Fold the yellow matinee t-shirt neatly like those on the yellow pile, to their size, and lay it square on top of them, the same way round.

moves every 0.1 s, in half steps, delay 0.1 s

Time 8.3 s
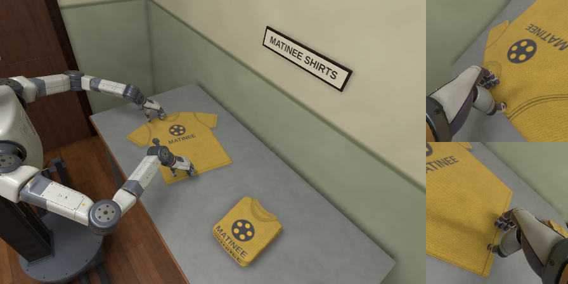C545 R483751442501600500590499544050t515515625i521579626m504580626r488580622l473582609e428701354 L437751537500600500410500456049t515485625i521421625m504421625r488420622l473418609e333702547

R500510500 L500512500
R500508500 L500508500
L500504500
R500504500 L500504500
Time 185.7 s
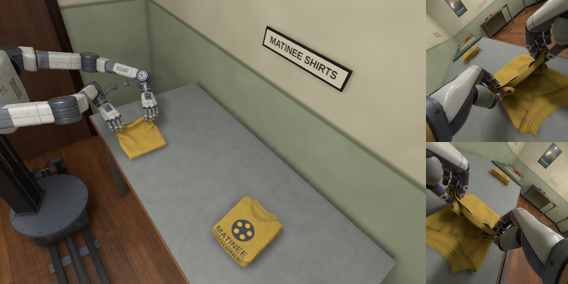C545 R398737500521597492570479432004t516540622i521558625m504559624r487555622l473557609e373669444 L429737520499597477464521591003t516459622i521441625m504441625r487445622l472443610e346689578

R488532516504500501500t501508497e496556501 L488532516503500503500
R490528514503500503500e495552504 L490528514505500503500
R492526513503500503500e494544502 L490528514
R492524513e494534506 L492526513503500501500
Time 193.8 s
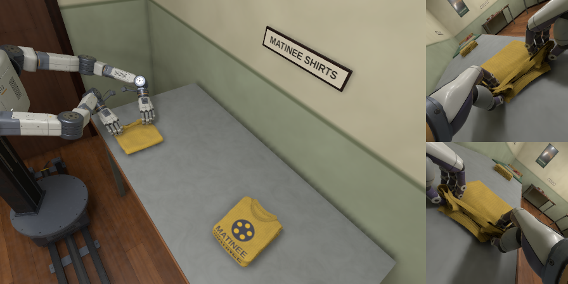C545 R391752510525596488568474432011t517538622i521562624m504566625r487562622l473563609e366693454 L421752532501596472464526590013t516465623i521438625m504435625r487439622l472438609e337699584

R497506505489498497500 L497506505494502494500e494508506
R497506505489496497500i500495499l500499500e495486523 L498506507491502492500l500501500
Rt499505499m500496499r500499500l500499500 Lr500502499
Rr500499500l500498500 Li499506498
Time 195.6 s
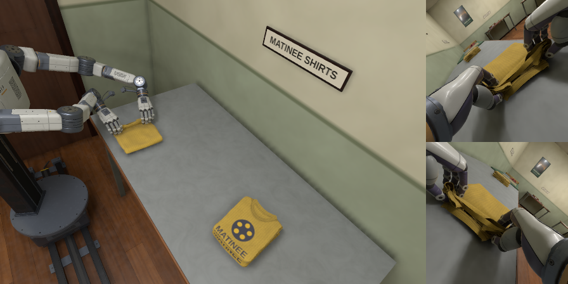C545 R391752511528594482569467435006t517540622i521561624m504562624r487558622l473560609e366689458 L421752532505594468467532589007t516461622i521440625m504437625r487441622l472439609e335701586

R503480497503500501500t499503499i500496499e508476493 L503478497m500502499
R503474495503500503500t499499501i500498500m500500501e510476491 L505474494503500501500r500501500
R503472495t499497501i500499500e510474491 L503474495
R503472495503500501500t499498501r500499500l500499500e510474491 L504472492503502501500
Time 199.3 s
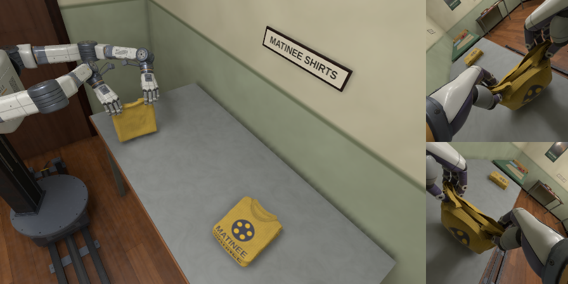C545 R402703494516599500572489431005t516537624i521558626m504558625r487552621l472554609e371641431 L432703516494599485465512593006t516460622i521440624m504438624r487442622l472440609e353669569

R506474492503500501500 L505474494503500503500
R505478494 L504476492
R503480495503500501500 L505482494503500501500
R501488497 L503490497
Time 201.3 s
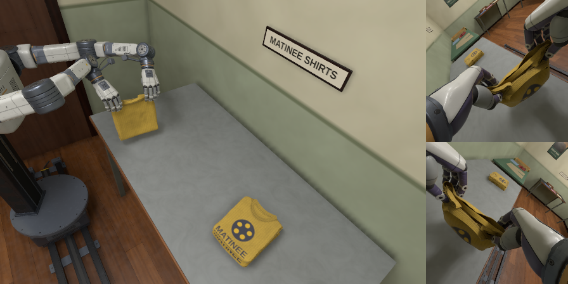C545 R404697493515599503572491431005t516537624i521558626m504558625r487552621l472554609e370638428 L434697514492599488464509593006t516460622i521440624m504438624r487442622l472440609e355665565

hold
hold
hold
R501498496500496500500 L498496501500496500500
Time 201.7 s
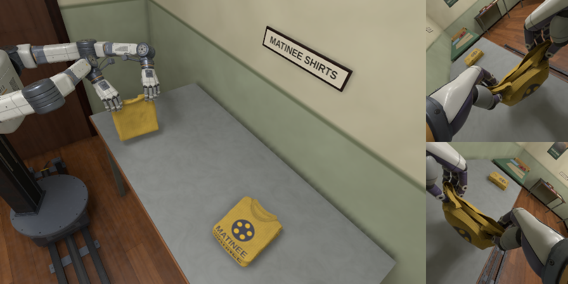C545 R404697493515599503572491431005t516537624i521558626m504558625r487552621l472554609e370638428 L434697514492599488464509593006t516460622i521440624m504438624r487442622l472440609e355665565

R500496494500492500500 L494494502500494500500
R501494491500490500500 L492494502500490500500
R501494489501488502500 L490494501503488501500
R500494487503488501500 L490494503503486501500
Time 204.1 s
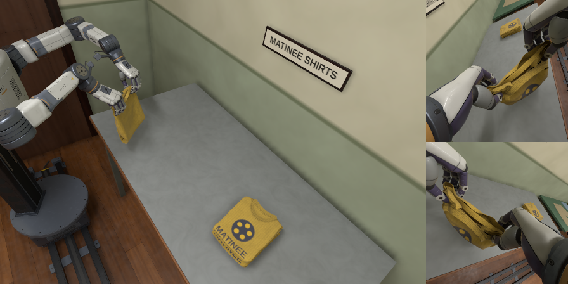C545 R409688478502599513600498506005t516538624i521558626m504558625r487552621l472554609e363641388 L413688514498599486407503537006t515460622i521440624m504438624r487442622l472440609e336650592

R508500493501480502500 L482502495501480504500
R506500494501480502500 L482500495501480502500
R506500494501482502500 L482498495500482500500
R506498494500484500500 L484500495501484502500
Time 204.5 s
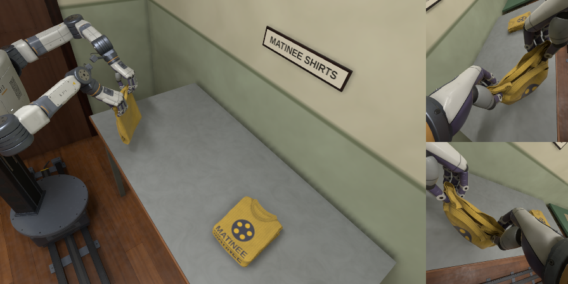C545 R410688476498599513598499520005t517538624i521558626m504558625r487552621l472554609e362643385 L409688513498599486403502523006t515460622i521440624m504438624r487442622l472440609e335647592

R507498496500484500500 L486500494501484502500
R505500496501486502500e495502491 L487500493501486502500e499484496
R503500497501488502500 L487500493501488502500
R503500497500490500500 L488500495501490502500
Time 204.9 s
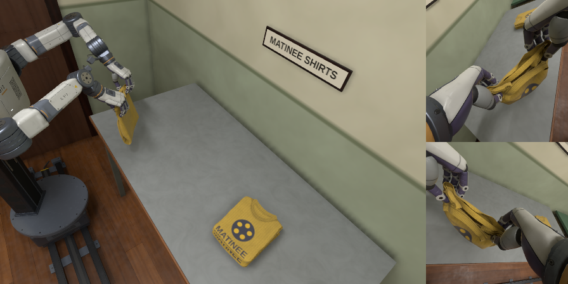C545 R411688475496599513595500530005t517538624i521558626m504558625r487552621l472554609e361644383 L407688512499599486401500513006t515460622i521440624m504438624r487442622l472440609e335645591

R503500497500490500500 L491500497500492500500
R502500499 L496500499500494500500
hold
hold
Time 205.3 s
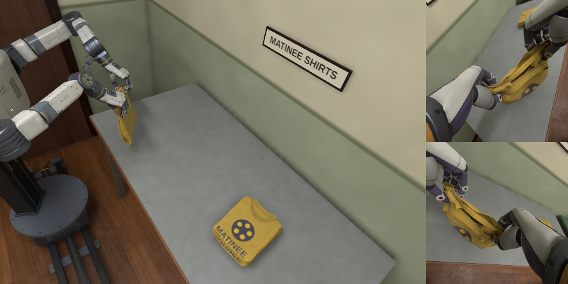C545 R412688475495599513594500534005t517538624i521558626m504558625r487552621l472554609e361645382 L405688512499599486400500508006t515460622i521440624m504438624r487442622l472440609e335644591

hold
hold
hold
hold
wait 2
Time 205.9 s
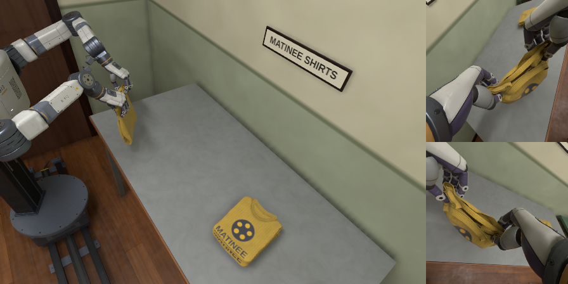C545 R412688475496599513594500534005t517538624i521558626m504558625r487552621l472554609e361645382 L405688512499599486400500508006t515460622i521440624m504438624r487442622l472440609e335644591

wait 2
B501497501
B503494502
B506490503
B507486505
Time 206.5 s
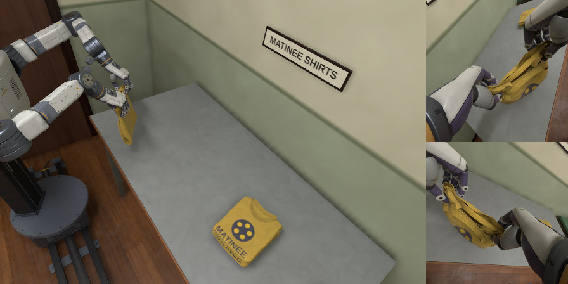C545 R413688474496599513594500535005t517538624i521558626m504558625r487552621l472554609e363645381 L406688511499599486400500508006t515460622i521440624m504438624r487442622l472440609e336644589

B509481507
B512478508
B514474509
B515470510
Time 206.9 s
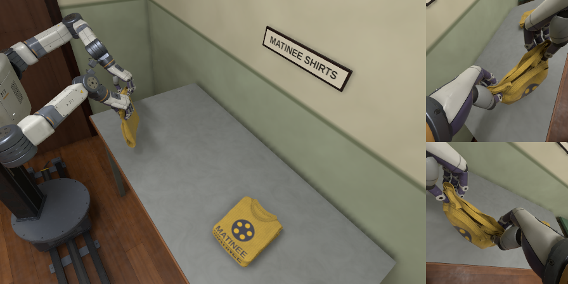C545 R419688469495599513593500537005t517538624i521558626m504558625r487552621l472554609e371645375 L412688505499599486400500506006t515460622i521440624m504438624r487442622l472440609e339644582

L501500498 B517466512
B518462513
B520458514
B521455516
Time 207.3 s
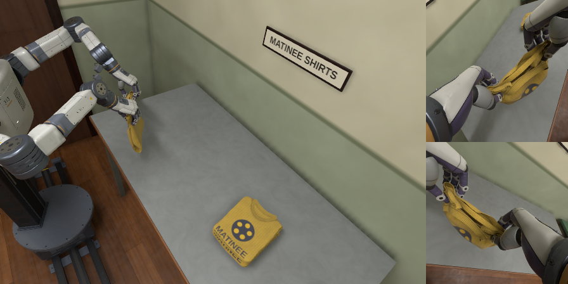C545 R429688460495599512592500540005t517538624i521558626m504558625r487552621l472554609e385645364 L420688496500599486400500502006t515460622i521440624m504438624r487442622l472440609e345644570

B522452517
B523448518
B523445518
B524441519
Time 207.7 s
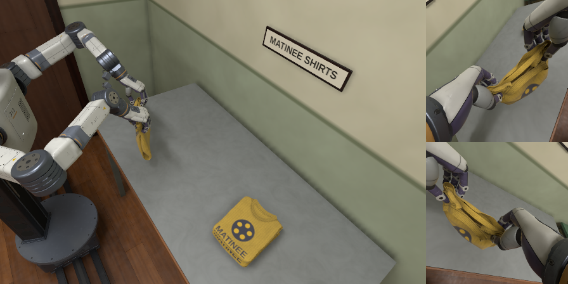C545 R442688449494599512589500545005t517538624i521558626m504558625r487552621l472554609e403645350 L432688484501599486400500497006t515460622i521440624m504438624r487442622l472440609e353644554

B524440520
B524437521
B523435522
B522433522
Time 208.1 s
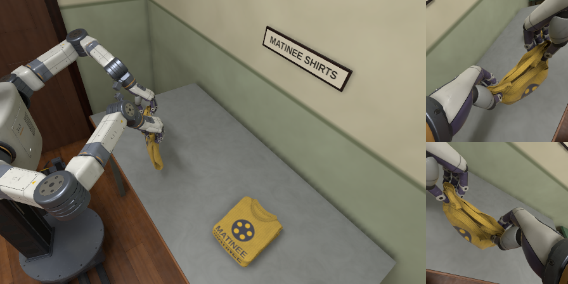C545 R458688435493599512586500550005t517538624i521558626m504558625r487552621l472554609e425645334 L445688469501599486400500491006t515460622i521440624m504438624r487442622l472440609e362644535

B522430523
B522429523
B521428523
B520426524
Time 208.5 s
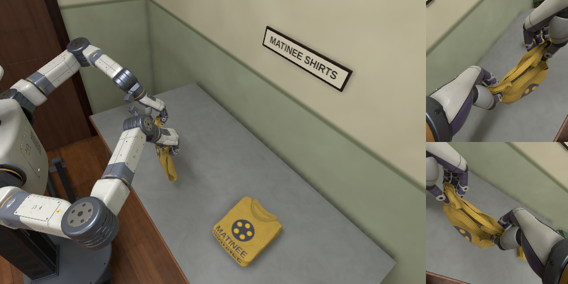C545 R475688419493599511583500556005t517538624i521558626m504558625r487552621l472554609e448645316 L460688453502599486401500484006t515460622i521440624m504438624r487442622l472440609e372644512

B518426524
B517425524
B516425524
B515425524
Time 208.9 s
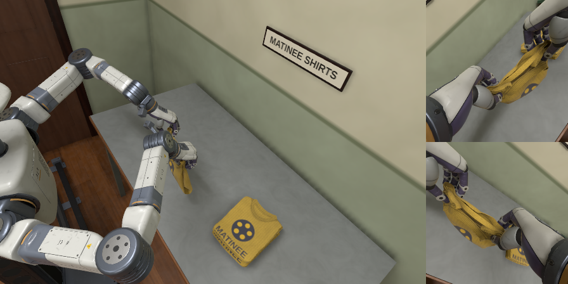C545 R491688402492599511579500562005t517538624i521558626m504558625r487552621l472554609e472645298 L473688435503599487403500477006t515460622i521440624m504438624r487442622l472440609e382644488

B513426524
B511427524
B510428523
B508429523
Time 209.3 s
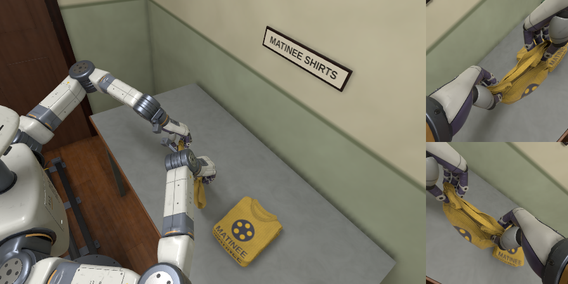C545 R506688387491599510574500567005t517538624i521558626m504558625r487552621l472554609e494645282 L486688418504599487405500470006t515460622i521440624m504438624r487442622l472440609e391644465

B507431522
B506433522
B504435521
B503437521
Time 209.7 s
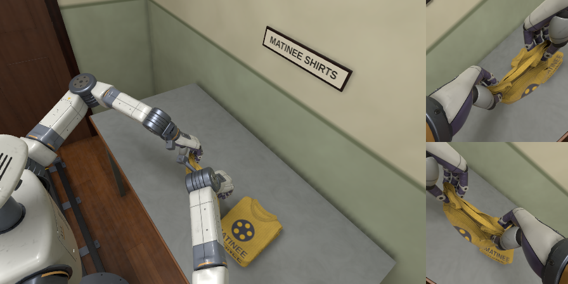C545 R519688372490599509570500572005t517538624i521558626m504558625r487552621l472554609e514645266 L498688402505599487407500464006t515460622i521440624m504438624r487442622l472440609e400644443

B503440520
B502444518
B500447517
B499450517
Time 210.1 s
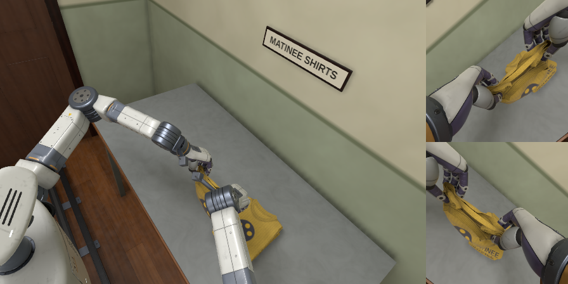C545 R530688360490599509565500576005t517538624i521558626m504558625r487552621l472554609e531645254 L507688389506599487409500459006t515460622i521440624m504438624r487442622l472440609e407644423

B499454516
B499458514
B499462513
B498465512
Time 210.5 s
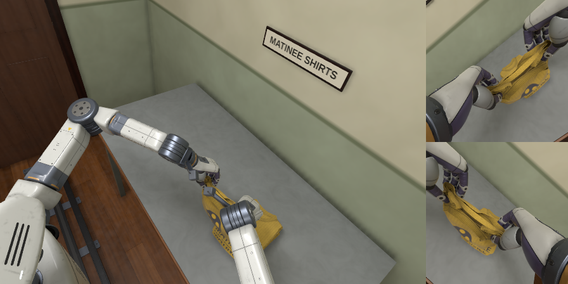C545 R537688350489599509562500578005t517538624i521558626m504558625r487552621l472554609e543645245 L513688378506599488411500455006t515460622i521440624m504438624r487442622l472440609e412644409

B498468511
B498473509
B498477508
B499481506
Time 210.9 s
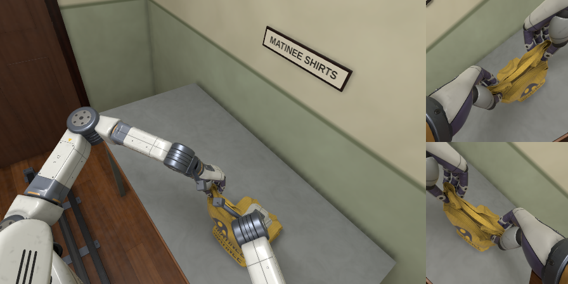C545 R542688344489599508560500580005t517538624i521558626m504558625r487552621l472554609e551645239 L517688371507599488412500453006t515460622i521440624m504438624r487442622l472440609e415644399

B499485505
B498489504
B499493502
hold
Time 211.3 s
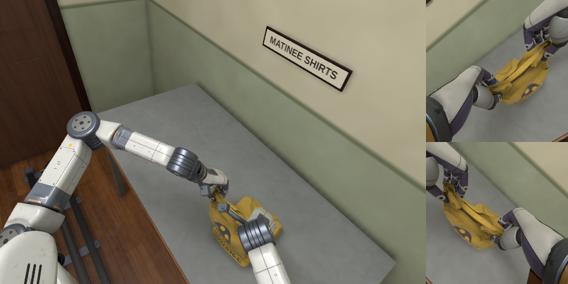C545 R544688341489599508559500581005t517538624i521558626m504558625r487552621l472554609e554645236 L519688368507599488413500452006t515460622i521440624m504438624r487442622l472440609e416644395

hold
hold
hold
hold
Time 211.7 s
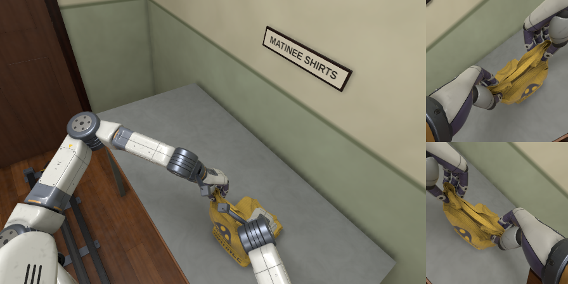C545 R544688342489599508559500581005t517538624i521558626m504558625r487552621l472554609e554645236 L519688369507599488413500452006t515460622i521440624m504438624r487442622l472440609e416644395

hold
L500500500
hold
hold
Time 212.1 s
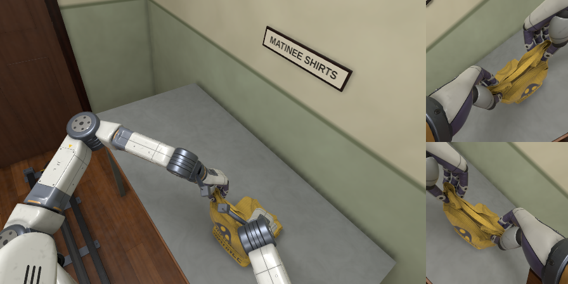C545 R544688342489599508559500581005t517538624i521558626m504558625r487552621l472554609e554645236 L519688368507599488413500452006t515460622i521440624m504438624r487442622l472440609e416644395

hold
R499500498 L499500498
R496500493 L496500493
R492502485 L491502487
R489502480500502500500 L489502482500502500500
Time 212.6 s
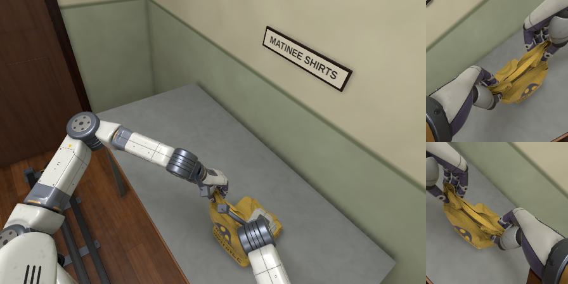C545 R544688341489599508559500581005t517538624i521558626m504558625r487552621l472554609e554645235 L518688367507599488413500452006t515460622i521440624m504438624r487442622l472440609e416644395

R488504478 L490502478
R488504478 L490504478
R490506478 L489506480
R491508481 L489508482
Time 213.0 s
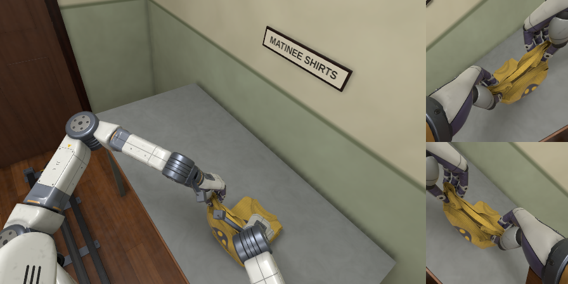C545 R541689336489599508560500580005t517538624i521558626m504558625r487552621l472554609e554646231 L516689363507599488412500452006t515460622i521440624m504438624r487442622l472440609e416644395

R491510483 L491510483500502500500
R492510485499502502500 L494512486
R495512488 L497514489
R498518491 L500516494
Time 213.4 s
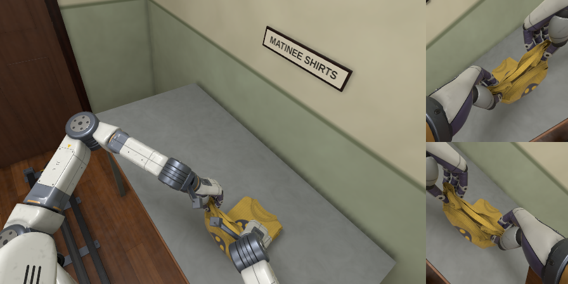C545 R539691333489599508560500580005t517538624i521558626m504558625r487552621l472554609e555647229 L514691360507599488412500453006t515460622i521440624m504438624r487442622l472440609e416645395

R500522494 L499522496
R501526496 L501526496
R501528498 L501528496
R501524498 L501522498
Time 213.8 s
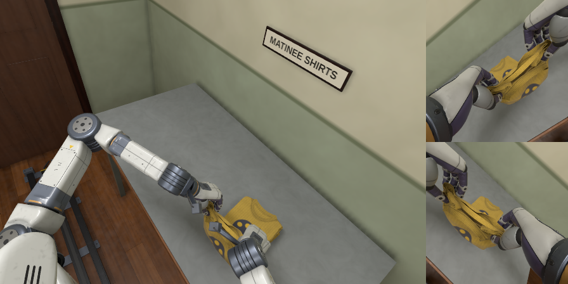C545 R539696332489599508560500580005t517538624i521558626m504558625r487552621l472554609e555650228 L514696359507599488412500453006t515460622i521440624m504438624r487442622l472440609e417647396

R500516500e500500500 L502516501500502500500e500500500
R505508506 L507510506
R513502512 L513504512500500500500
R522502519 L519502520
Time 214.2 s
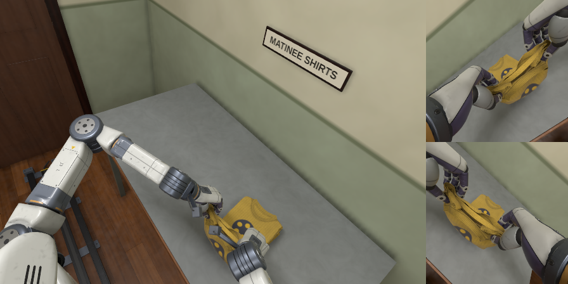C545 R540699332489599508560500580005t517538624i521558626m504558625r487552621l472554609e555650228 L515699359506599488411500454006t515460622i521440624m504438624r487442622l472440609e417648396

R526502524 L526502524
R528502527 L529502527
R529502529 L529500529
R528502527 L525500528
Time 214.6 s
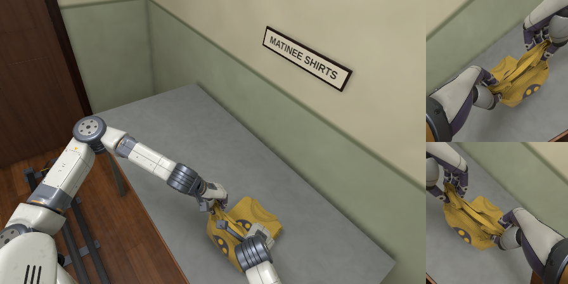C545 R545699337488599508560501580005t517538624i521558626m504558625r487552621l472554609e556651233 L521699365506599488411500454006t515460622i521440624m504438624r487442622l472440609e420649395

R526502524 L524502524
R522504523 L525504522
R523506521e499498518 L523506521
R521506521500502500500 L520506523
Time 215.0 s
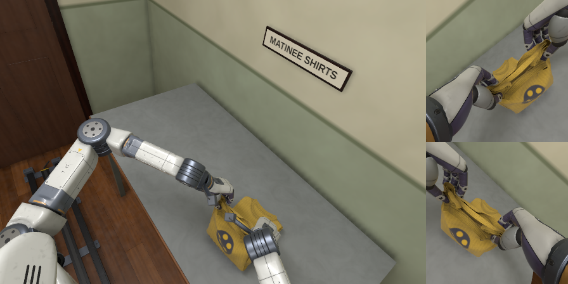C545 R551700342488599508560501580005t517538624i521558626m504558625r487552621l472554609e556651237 L526700370506599488411500454006t515460622i521440624m504438624r487442622l472440609e423651395

R521506521 L520508523499500502500
R521510521499500502500 L521508521498500501500
R522510519 L522508519e514502496
R520508518498500501500 L520508518
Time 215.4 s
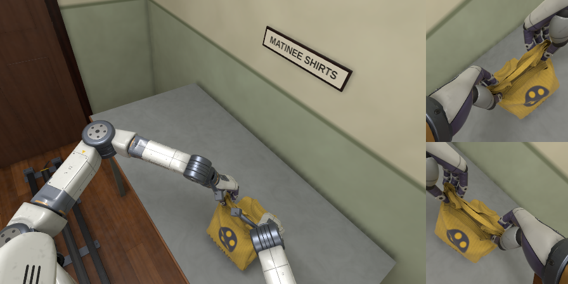C545 R555702347487599508561502579005t517538624i521558626m504558625r487552621l472554609e555652241 L530702374505599486411498454006t515460622i521440624m504438624r487442622l472440609e426652394

R518508518498500501500 L518508518499500502500
R518510518 L516510517497500503500
R518510516499500502500 L518510518
R516508515499500502500 L518510516
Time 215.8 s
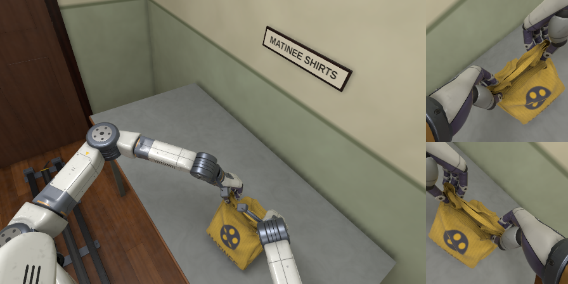C545 R559704350486599506561503579005t517538624i521558626m504558625r487552621l472554609e555654245 L534704378504599485411496454006t515460622i521440624m504438624r487442622l472440609e429653393

R514508515499500502500 L516508515499500502500
R514508515498500501500 L513508514
R513508512498500501500 L513508514498500501500
R511508512 L511508512498500501500
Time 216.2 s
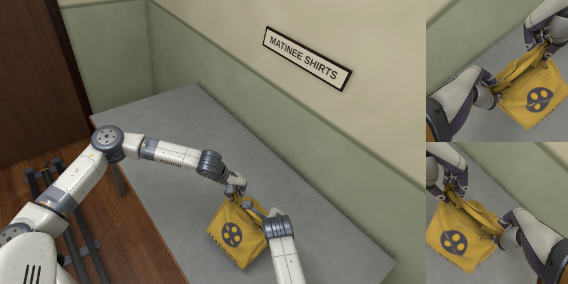C545 R562706353485599505560506579005t517538624i521558626m504558625r487552621l472554609e555655248 L537706381502599484411495454006t515460622i521440624m504438624r487442622l472440609e432655392

R512508510499500502500 L512506510
R507504506 L507504506
hold
hold
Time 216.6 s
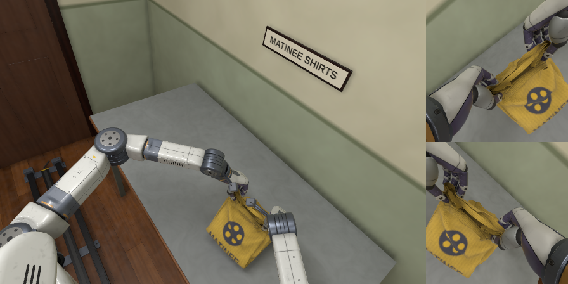C545 R564707355484599504560507579005t517538624i521558626m504558625r487552621l472554609e554656250 L539707382502599483411494454006t515460622i521440624m504438624r487442622l472440609e434656392

hold
hold
L500500500499500502500
R502500501
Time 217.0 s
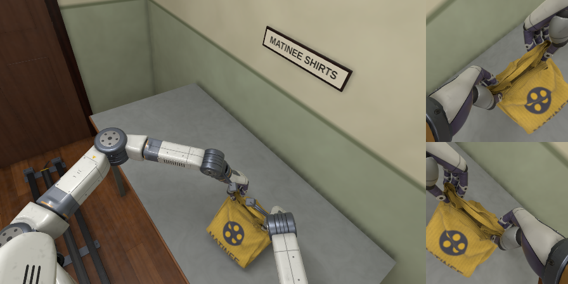C545 R564707355484599504560507579005t517538624i521558626m504558625r487552621l472554609e554656250 L539707382502599483411494454006t515460622i521440624m504438624r487442622l472440609e434656392

R503502503 L503502503
R506506508499500502500 L508504507
R511510512 L511508512499500502500
R515512513498500501500 L515512513
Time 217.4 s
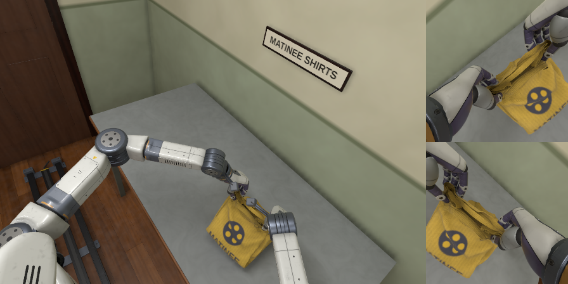C545 R565708356483598504560507579005t517538624i521558626m504558625r487552621l472554609e554657252 L540707383501599483412493454006t515460622i521440624m504438624r487442622l472440609e435657391

R515512513 L514514515498500501500
R514512515498500501500 L514514515
R516514515e494502521 L516514515498500501500
R516518515499500502500 L516516515e522504490
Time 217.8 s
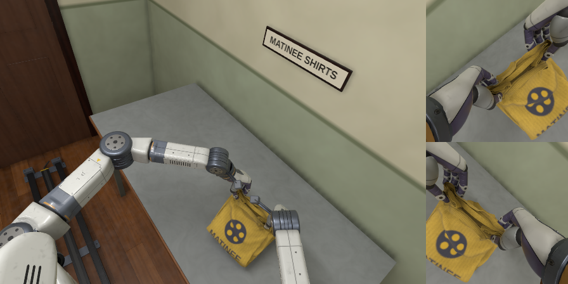C545 R568710359482598502560509579005t517538624i521558626m504558625r487552621l472554609e553659256 L543710386500598482412491454006t515460622i521440624m504438624r487442622l472440609e439660389

R518518516499500502500 L518518518499498502500
R518520518497500503500 L518518518499498502500
R518520518 L516522517499500504500
R516522515498500501500 L514524517
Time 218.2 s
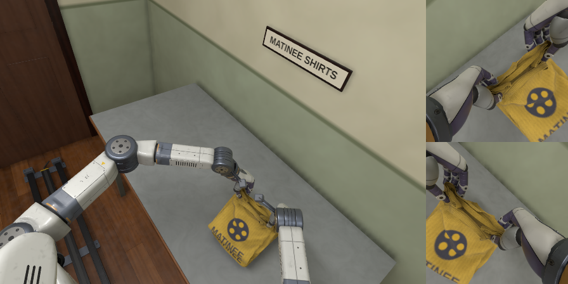C545 R572714362480598501560512579005t516538624i521558626m504558625r487552621l472554609e552661261 L547714390498598480412489454006t515460622i521440624m504438624r487442622l472440609e443662387

R514524515 L514524515498500501500
R514522515499502502500 L515522513498500501500
R513524512499500502500 L514524515
R513524512498500501500 L515524513499500502500
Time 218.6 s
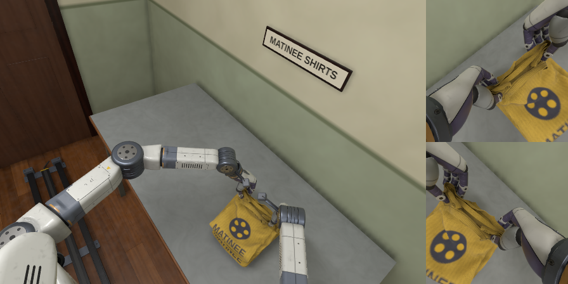C545 R575719365479598500560513579005t516538624i521558626m504558625r487552621l472554609e550665266 L550719393496598479412487454006t515460622i521440624m504438624r487442622l472440609e448665384

R513524512498500501500 L513524512
R511524512 L511522512498500501500
R510522509499500502500 L509522511
R508520509499500502500 L508522507499500502500
